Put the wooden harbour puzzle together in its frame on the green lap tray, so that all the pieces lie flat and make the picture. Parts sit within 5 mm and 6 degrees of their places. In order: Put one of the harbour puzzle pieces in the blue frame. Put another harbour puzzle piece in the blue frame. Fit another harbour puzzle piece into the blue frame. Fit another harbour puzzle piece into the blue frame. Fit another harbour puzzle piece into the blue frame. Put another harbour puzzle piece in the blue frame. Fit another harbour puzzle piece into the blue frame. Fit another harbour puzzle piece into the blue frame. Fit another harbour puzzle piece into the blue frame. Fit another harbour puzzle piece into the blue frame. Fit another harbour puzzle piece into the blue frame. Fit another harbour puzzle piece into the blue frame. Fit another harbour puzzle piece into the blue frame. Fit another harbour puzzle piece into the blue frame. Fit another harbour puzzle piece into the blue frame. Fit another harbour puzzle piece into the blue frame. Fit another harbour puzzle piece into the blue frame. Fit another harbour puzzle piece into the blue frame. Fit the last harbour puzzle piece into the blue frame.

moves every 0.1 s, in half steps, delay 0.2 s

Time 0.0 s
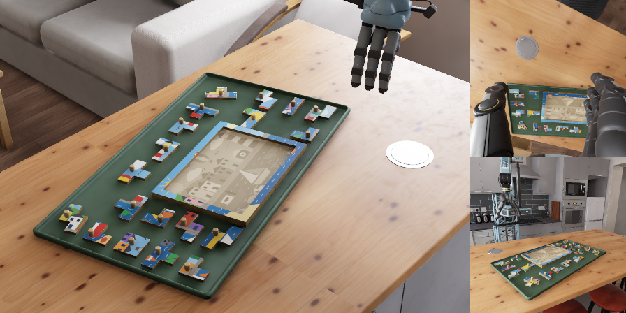C535 R580710639500600500457500410153t500408676i530590678m500590678r470590678e632580555

hold
Ri500503499r500503499
Ri500513494r500513494
Ri500520490r500520490
Ri500528482r500528482
Ri500522485r500522485
Ri500515489r500515489
Ri500507494r500507494
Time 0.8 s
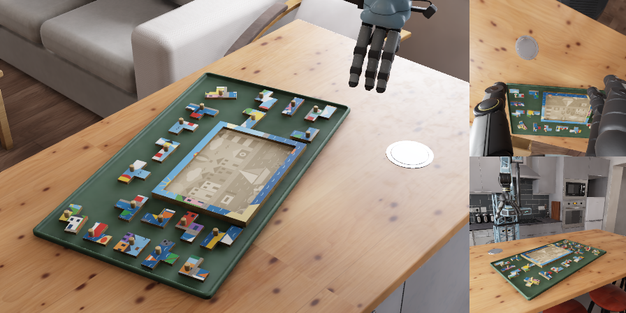C535 R580710639500600500457500410153t500407676i530617663m500590678r470617663e632580555

hold
Ri500501499r500501499
R500498500t500504500m500497500
R500496500t500507500m500493500
Rt500510500m500490500
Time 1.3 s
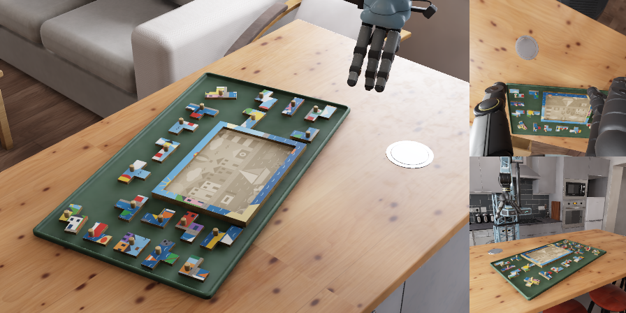C535 R580710639500600500457500410153t500407676i530621660m500590678r470621660e632580555

Rt500511500m500489500
Rt500510499m500490499
Rt500508499m500490499
Rt500506499m500490499
Rt500506500m500489500 B501500500
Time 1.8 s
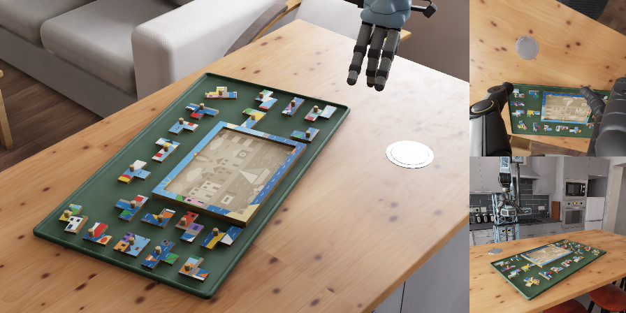C535 R580710639500600500457500410129t500422676i530623659m500574678r470623659e632580555

Rt500507500m500489500 B510500500
Rt500508500m500488500 B525500500
Rt500508500m500488500 B540500499
Rt500509500m500488500 B550500499
Rt500509500m500488500 B556500499
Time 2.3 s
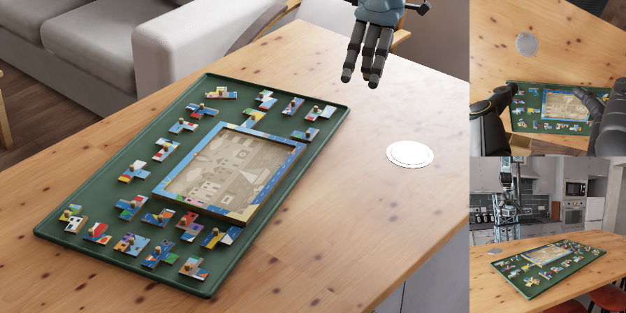C535 R575709641500600501457500410104t500431676i530623659m500558678r470623659e628580557

Rt500509500m500488500 B556500499
Rt500509500m500488500 B549500499
Rt500509500m500488500 B538500500
Rt500509500m500488500 B523500500
Rt500510500m500488500
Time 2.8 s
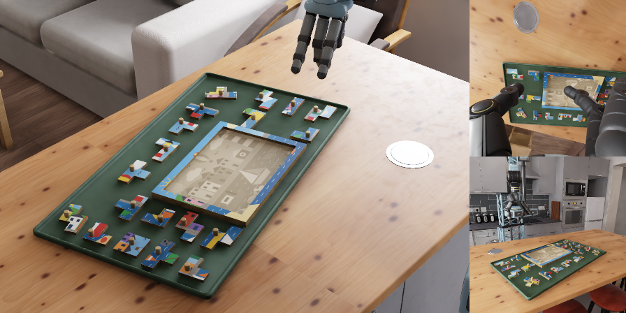C535 R550710654500600500457500410075t500443676i530623659m500541678r470623659e604580569

Rt500511500m500495500
Rt500512500m500496500
Rt500512500m500497500
Rt500512500
Rt500512500
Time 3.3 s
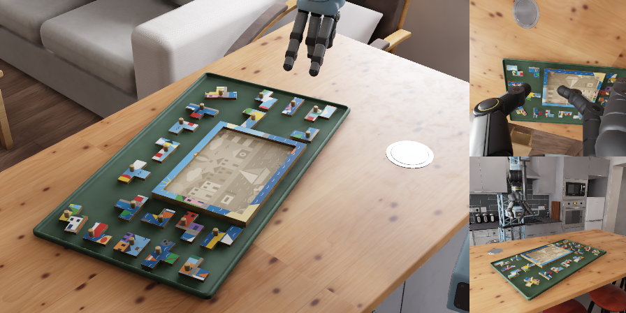C535 R547709655500600500456500410049t500457676i530623659m500529678r470623659e599580571

Rt500503499m500495499
Rt500510497i500499501m500482495r500499501
Rt500502500i500502498m500500501r500502498
Rt500502500m500500501
R500500500t500501501m500510502
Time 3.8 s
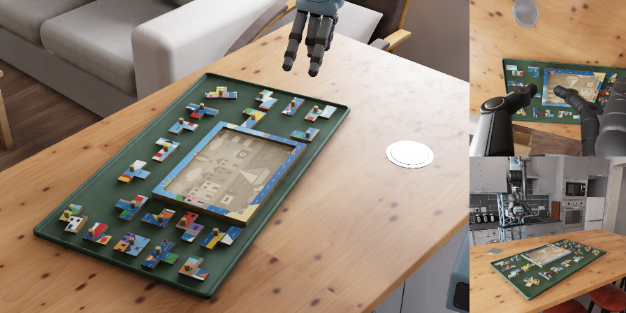C535 R547710655500600500457500410025t500469675i530622659m500518676r470622659e599580571

R493508507500504500500i500503497m500505501r500503497
R484520518500510500500
R472538534499520502500
R462552549497528501500i500504496m500501500r500504496
R452568562497534501500
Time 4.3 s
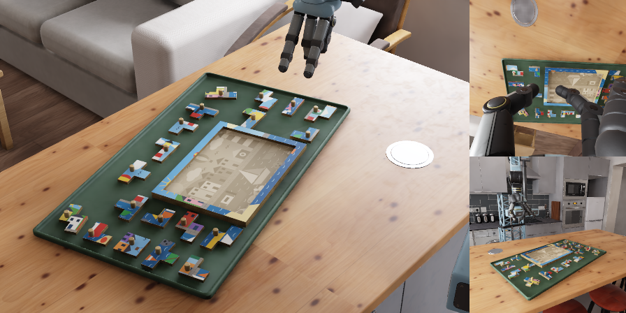C535 R545712658500600500452500412031t500471676i530622659m500525678r470622659e597582573

R442578570499540502500
R440584573498542503500
R440582573500544504500
R441582576501544503500
R439582575501542503500
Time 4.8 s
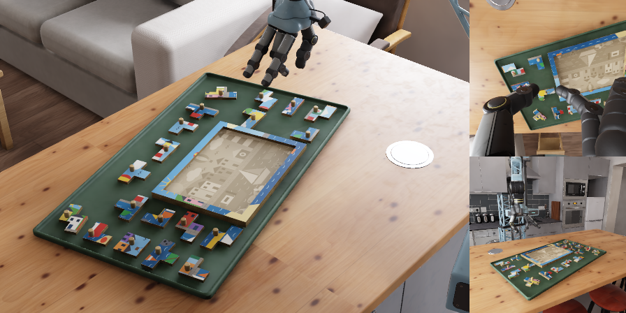C535 R531731675499600497425497434032t500471676i530622659m500526678r470622659e584600590

R440582573500542504500
R443580573501542506500
R450572565502538504500
R453562556502532504500
R463546543502524504500
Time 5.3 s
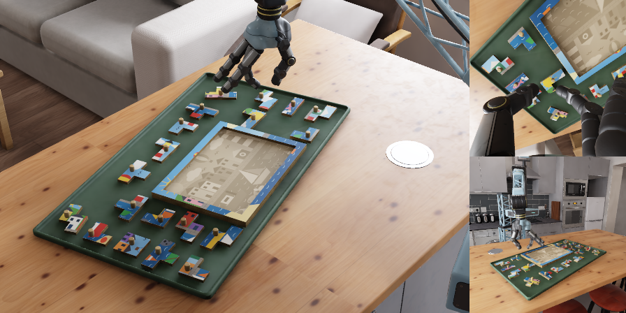C535 R516752694495600497406495467032t500471676i530622659m500526678r470622659e570628605

R476532530502518504500
R486518519
R492508509502504501500
R498502503502502501500
hold
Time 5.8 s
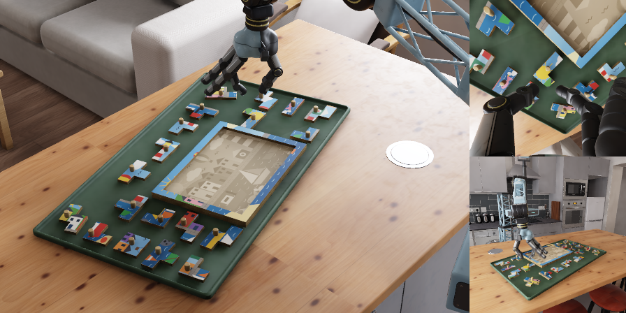C535 R508762703493600498402493483032t500471676i530622659m500526678r470622659e565647611

hold
hold
hold
R500510493
R502522485
R503534476
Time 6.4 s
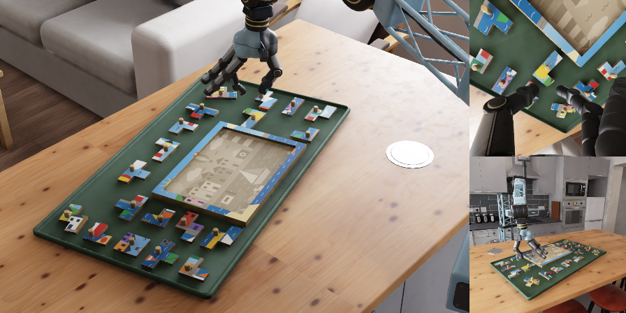C535 R508762703493600499402493484032t500471676i530622659m500526678r470622659e565648611

R504540472
R504538472
R502530478
R500516488
R500506496
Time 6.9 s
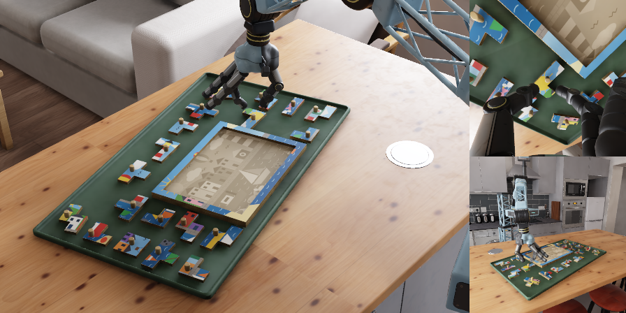C535 R509771697493600499402493484032t500471676i530622659m500526678r470622659e564646610

hold
hold
R500504500t500501500i500503498m500498500r500503498
R500510500t500504500m500495500
R500514500
R502514501t500504500m500495500
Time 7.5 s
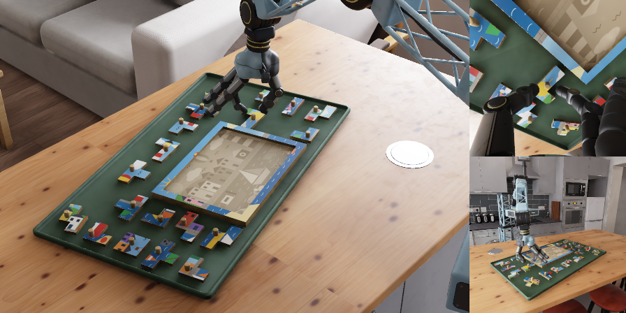C535 R509773696493600499402493484032t500471676i530623659m500526678r470623659e564647610

R501514498t500504500m500495500
R500510500t500504500m500495500
R500506500t500504500m500495500
Rt500504500m500495500
Rt500499500m500495500
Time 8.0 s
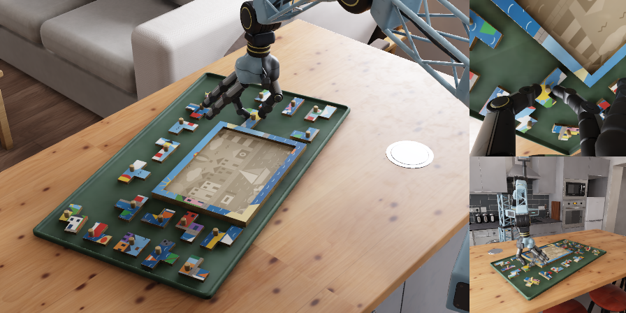C535 R509777696493600499402493484019t500477675i530624657m500519678r470624657e563649610

Rt500501500i500499501m500497499r500499501
Ri500496504r500496504
Rt500503500i500494505m500498499r500494505
Ri500494505r500494505
Ri500497502r500497502
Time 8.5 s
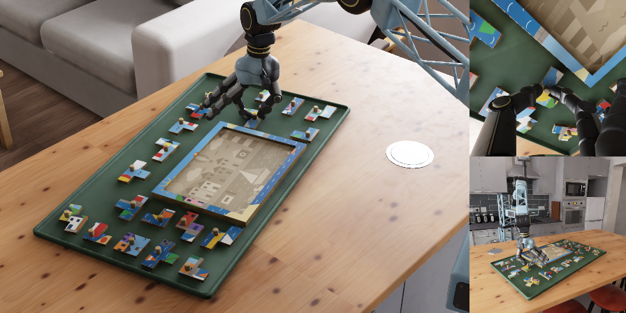C535 R509777696493600499402493484012t500479676i530624658m500513678r470624658e563649611

Ri500497502r500497502
R500498500m500498499
Ri500498502r500498502
hold
Ri500499501r500499501
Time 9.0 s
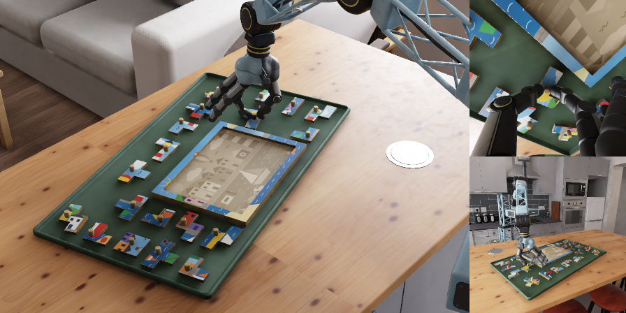C535 R509777696493600499402493484010t500480676i530617663m500513678r470617663e563649610

hold
hold
R500498500m500498500
hold
Rt500502499
hold
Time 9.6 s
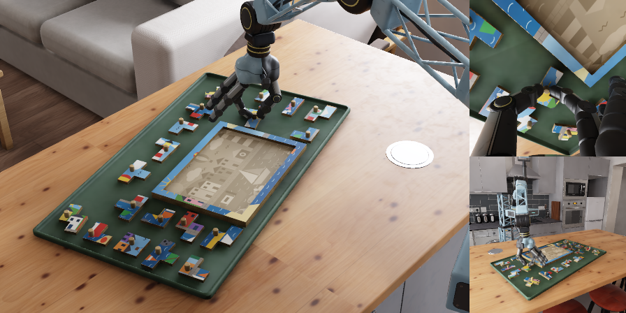C535 R509777696493600499402493484010t500480676i530615665m500513678r470615665e563649610

hold
R501484498
R499470497500502500500m500497499
R496460495500506500500
R493462489500514500500
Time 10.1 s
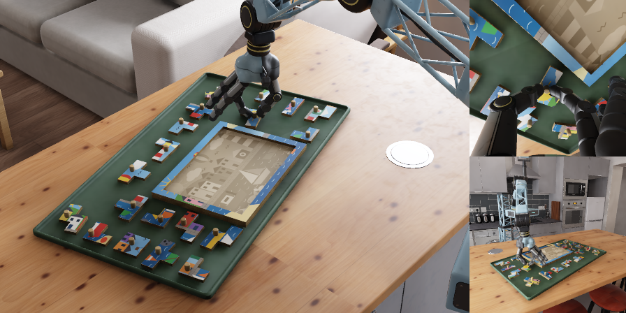C535 R509775696493600499402493484009t500481676i530615665m500513678r470615665e564648610

R486468477498528499500
R478480463498544499500
R466490448500560500500
R462498441501572498500
R458498436499578497500
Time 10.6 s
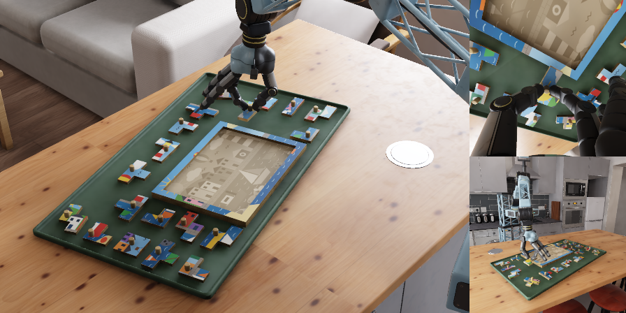C535 R505767690493600501401493510009t500481676i530615665m500513678r470616665e561640605

R458500436499580497500
R458500436500582500500
R459500434500582500500
R457498433500582500500
R457500433501582498500
